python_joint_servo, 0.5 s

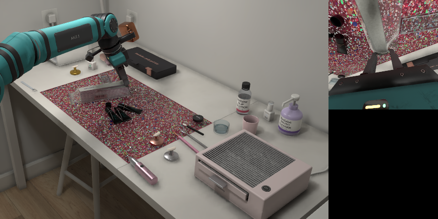R joints -23 43 52 -12 70 42, 1042 373 59, 30 -9 -95, 28 96 0, 36. Camera 257 -743 722, 57 65 -50, 76 -65 2
arm.servo_j([-0.406, 0.758, 0.916, -0.213, 1.225, 0.742])
arm.gripper.move(0.036)

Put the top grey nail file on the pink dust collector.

arm.servo_j([-0.405, 0.755, 0.920, -0.217, 1.223, 0.762])
arm.gripper.move(0.024)
